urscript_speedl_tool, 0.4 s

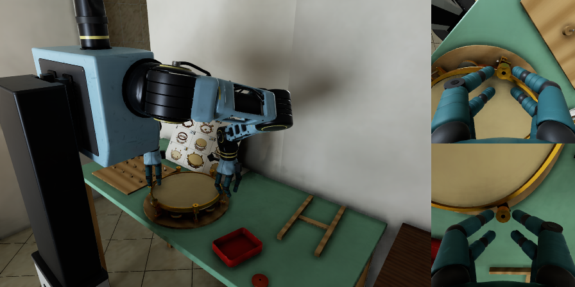R 46 571 926, 0 100 0, 58 0 81, 25, tips 19 -20 131, 19 21 131, -19 20 131, -19 -20 131. L -243 570 1001, 0 100 0, -14 0 99, 25, tips 19 21 131, 19 -20 131, -19 -20 131, -19 20 131. Base. Camera 651, 0 38 92, 100 0 0

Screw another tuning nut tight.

speedl(in_tool([0.000, 0.012, -0.001, 0.00, 0.00, -0.58]), a=5) # right
rq_move(197) # right
set_thumb([0.000, 0.000, 0.000]) # right
set_index([0.000, 0.000, 0.000]) # right
set_middle([0.000, 0.000, 0.000]) # right
set_ring([0.000, 0.000, 0.000]) # right
speedl(in_tool([0.000, 0.012, 0.002, 0.00, 0.01, -0.55]), a=5) # left
rq_move(198) # left
set_thumb([0.000, 0.000, 0.000]) # left
set_index([0.000, 0.000, 0.000]) # left
set_middle([0.000, 0.000, 0.000]) # left
set_ring([0.000, 0.000, 0.000]) # left
set_base([0.000, 0.000, 0.000])
